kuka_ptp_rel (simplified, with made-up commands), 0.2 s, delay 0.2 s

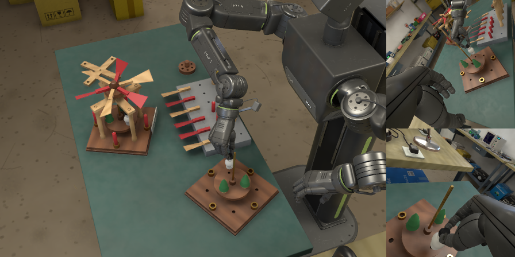R joints 105 19 -104 118 66 -49 81, 399 107 153, -17 19 -97, 80 60 -2, 2, tips 13 28 105, 13 49 106, 6 37 53, -8 36 47, -18 35 43. L joints 64 123 -50 129 134 -64 -38, 295 372 264, 0 0 -100, -71 70 0, 36, tips 12 -15 104, 18 -63 105, 3 -64 105, -10 -64 102, -23 -66 92. Torso joints 664. Base. Camera 764 866 1233, -21 -62 -75, -94 33 -1

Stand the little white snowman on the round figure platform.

R: GRIP(0.5)
R: SET_thumb({thumb_x 0.0, thumb_y -2.0, thumb_z 0.5})
R: SET_index({index_x 0.0, index_y 1.5, index_z 0.5})
R: SET_middle({middle_x 0.1, middle_y 0.0, middle_z 2.7})
R: SET_ring({ring_x 0.0, ring_y -1.1, ring_z 2.2})
L: GRIP(35.9)
